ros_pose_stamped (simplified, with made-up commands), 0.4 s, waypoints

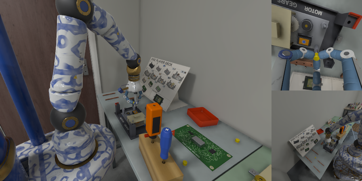R 405 77 66, 3 2 -100, 44 90 3, 10, tips 0 -14 132, 11 6 132, -10 6 132. Base. Camera 15 -443 437, 56 73 -40, 79 -61 0
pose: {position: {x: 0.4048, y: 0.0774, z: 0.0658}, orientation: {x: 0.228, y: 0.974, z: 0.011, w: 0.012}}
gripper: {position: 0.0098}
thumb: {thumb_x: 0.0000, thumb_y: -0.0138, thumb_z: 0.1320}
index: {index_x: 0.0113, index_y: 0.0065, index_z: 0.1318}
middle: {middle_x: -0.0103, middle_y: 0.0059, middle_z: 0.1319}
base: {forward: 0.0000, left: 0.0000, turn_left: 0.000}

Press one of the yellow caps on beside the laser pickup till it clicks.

pose: {position: {x: 0.4069, y: 0.0781, z: 0.0565}, orientation: {x: 0.228, y: 0.973, z: 0.023, w: 0.027}}
gripper: {position: 0.0000}
thumb: {thumb_x: 0.0000, thumb_y: -0.0095, thumb_z: 0.1293}
index: {index_x: 0.0053, index_y: 0.0030, index_z: 0.1276}
middle: {middle_x: -0.0043, middle_y: 0.0024, middle_z: 0.1277}
base: {forward: 0.0000, left: -0.0002, turn_left: 0.000}
